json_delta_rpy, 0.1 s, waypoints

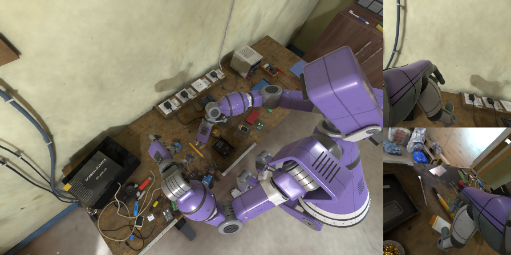R 457 238 678, 6 5 -100, -46 89 2, 22, tips 17 21 107, 17 73 108, 6 44 74, -10 40 66. L 497 437 961, 37 -62 -69, -91 -38 -16, 29, tips 15 -17 107, 16 -77 108, 6 -44 74, -10 -41 66. Camera 265 573 1618, 29 -34 -90, -66 -75 7

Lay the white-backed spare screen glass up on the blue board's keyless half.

{"right": {"position": {"x": -1.5, "y": -0.5, "z": -14.9}, "rotation": {"roll": 0.0, "pitch": -0.1, "yaw": -0.1}, "thumb": {"thumb_x": -0.3, "thumb_y": -0.2, "thumb_z": 0.5}, "index": {"index_x": -0.1, "index_y": -0.9, "index_z": 0.0}, "middle": {"middle_x": 0.0, "middle_y": 0.0, "middle_z": 0.1}, "ring": {"ring_x": 0.0, "ring_y": 0.0, "ring_z": 0.1}}, "left": {"position": {"x": 0.2, "y": -0.7, "z": -0.7}, "rotation": {"roll": 0.0, "pitch": 0.0, "yaw": -0.2}, "thumb": {"thumb_x": 0.0, "thumb_y": -0.4, "thumb_z": 0.0}, "index": {"index_x": 0.0, "index_y": -0.1, "index_z": 0.0}, "middle": {"middle_x": 0.0, "middle_y": -0.3, "middle_z": -1.5}, "ring": {"ring_x": 0.0, "ring_y": 0.0, "ring_z": 0.1}}}
